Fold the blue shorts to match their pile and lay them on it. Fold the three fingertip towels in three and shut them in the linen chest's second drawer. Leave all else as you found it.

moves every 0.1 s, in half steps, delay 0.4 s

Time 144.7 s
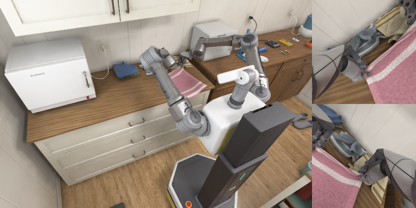C545 R561715582490599510431486571000t516538635i525553635m507556636r489551631e659637529 L521726554501600499550499414001t516464634i526449635m507446637r489449632e500630465

R497500505501506498500t502518494 L488480516505508503500t502479493
R497498505501504498500t502518494 L486482517508508503500t502479493
R496498507t502518494 L486484517508510503500t502479493
R495498508t502518494 L486486517508510503500t502479493
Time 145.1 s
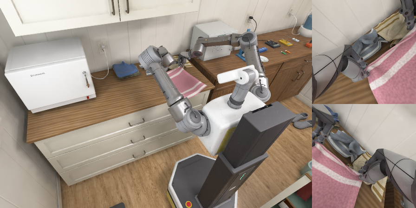C545 R560715582491599510435486575000t516538635i525553635m507556636r489551631e656635529 L519721557499600503545503411000t516464634i526449635m507446637r489449632e499629463

R495498511t502518494 L487488520508508503500t502479493
R495498511t502518494 L488490519506506502500t502479493
R495500508502500501500t502518494 L489492517506506502500t502479493
R495498508t502518494 L489494514506506502500t502479493
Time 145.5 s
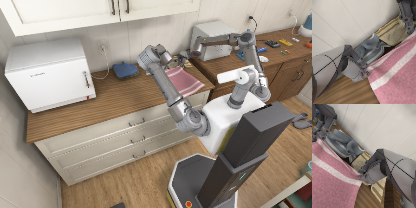C545 R559715585492599511438487577000t516538635i525553635m507556636r489551631e654635529 L516717562497600508538508408000t516464634i526449635m507446637r489449632e497630462

Rt502518494 Lt502479493
Rt502518494 L498498499t502479493
Rt502518494 Lt502479493
Rt502518494 Lt502479493
